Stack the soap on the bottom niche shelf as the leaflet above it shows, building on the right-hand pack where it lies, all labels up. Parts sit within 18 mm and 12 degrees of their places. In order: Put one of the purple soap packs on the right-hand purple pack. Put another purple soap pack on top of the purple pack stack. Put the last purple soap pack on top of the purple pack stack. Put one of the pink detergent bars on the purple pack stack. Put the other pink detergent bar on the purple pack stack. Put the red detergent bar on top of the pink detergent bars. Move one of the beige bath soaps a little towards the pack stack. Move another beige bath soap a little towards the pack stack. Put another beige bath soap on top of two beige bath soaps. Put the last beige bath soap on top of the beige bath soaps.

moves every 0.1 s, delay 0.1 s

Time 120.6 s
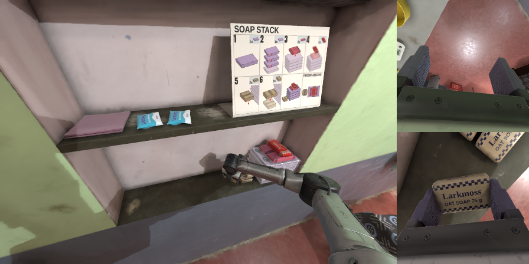C533 R552665380521594526577500437073e607610320 L373579221500600500574500567094e398531144 E458533

R525496518500533499500
R524497516500532500500
R521497514500530500500
R517497511501523499500
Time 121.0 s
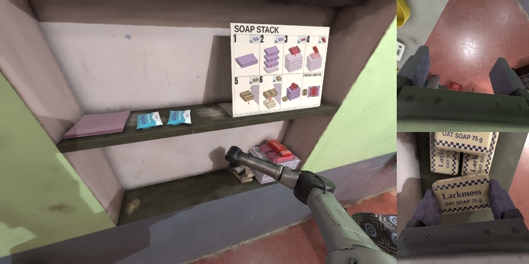C533 R562663387531594513540500408073e603611322 L373579221500600500574500567094e398530144 E458533

R510498507501515499500
R505499503500507500500
hold
R500499500500500500500
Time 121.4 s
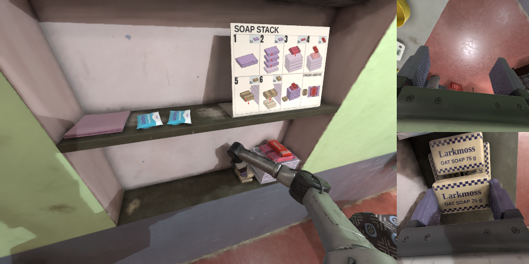C533 R566663390533594507522500402073e601611323 L373579221500600500574500567094e398530144 E458533

hold
R500500500
R500501501
R500507501
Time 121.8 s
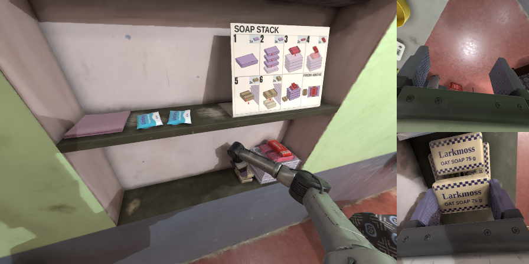C533 R566663390533594507522500402073e601611323 L373579221500600500574500567094e398530144 E458533

R500513500
R500517499
R500516499
R500512500
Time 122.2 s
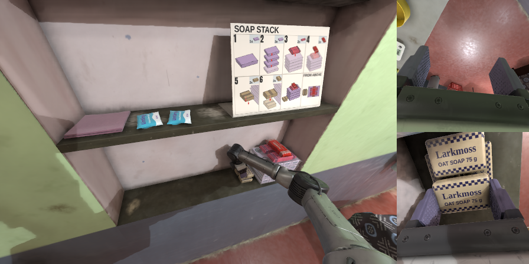C533 R566668390533594507522500402073e600614322 L373579221500600500574500567094e398530144 E458533

R500507501500500500510
R500503501500500500509
hold
hold
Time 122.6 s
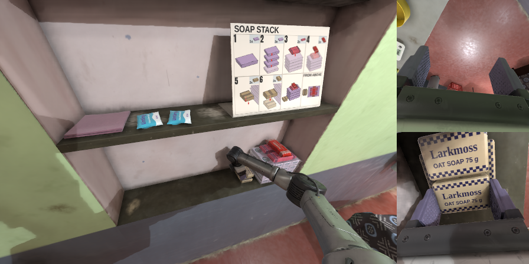C533 R566671390533594507522500402074e599614322 L373579221500600500574500567094e398530144 E458533

hold
hold
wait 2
R496488499
R494477497
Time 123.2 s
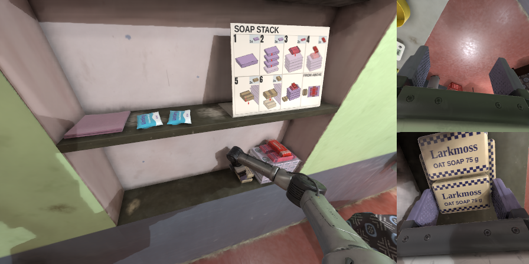C533 R566671390534594507522500402082e599614322 L373579221500600500574500567094e398530144 E458533

R497477495
R504487488
R516494473
R527495459500500500497e547471483
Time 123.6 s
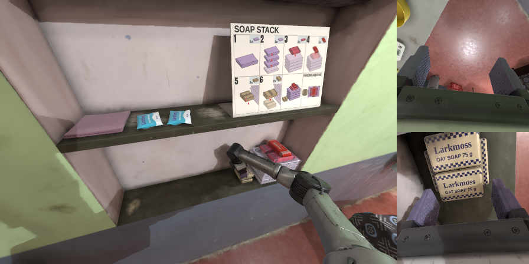C533 R566663386533594507522500402082e606610320 L373579221500600500574500567094e398530144 E458533

R536495448e555451480
R539495443
R538495442
R535495446
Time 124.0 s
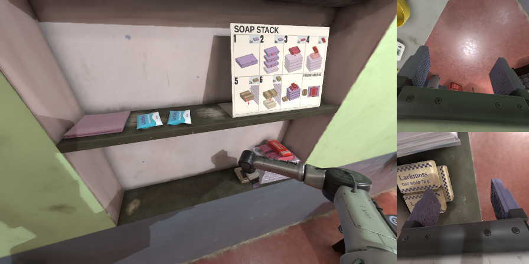C533 R580661365534594508522501403079e626586313 L373579221500600500574500567094e398530144 E458533

R527496458
R518497472
R508499486
R503499495
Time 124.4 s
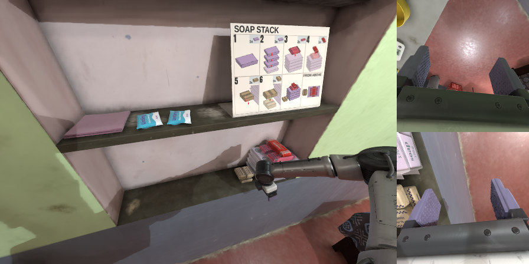C533 R590659350534594508522500402079e629567309 L373579221500600500574500567094e398530144 E458533

hold
hold
hold
hold
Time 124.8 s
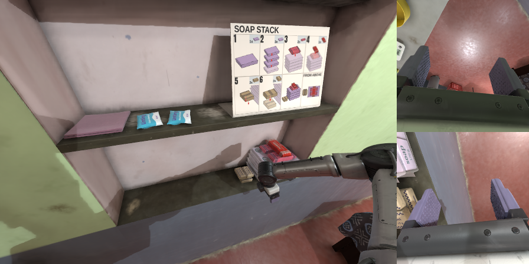C533 R590659349534594507522500402079e629567309 L373579221500600500574500567094e398530144 E458533

hold
hold
hold
hold
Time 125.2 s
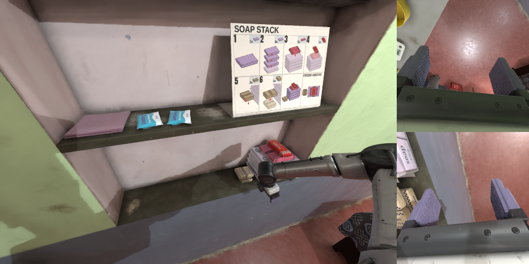C533 R590659349534594507522500402079e629567309 L373579221500600500574500567094e398530144 E458533

hold
hold
hold
hold
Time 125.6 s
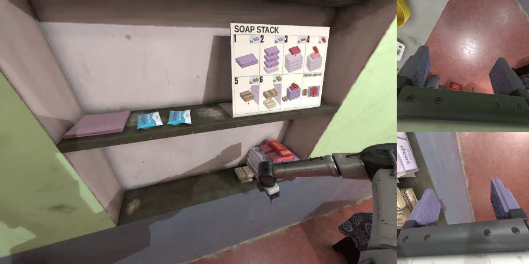C533 R590659349534594507522500402079e629567309 L373579221500600500574500567094e398530144 E458533

done
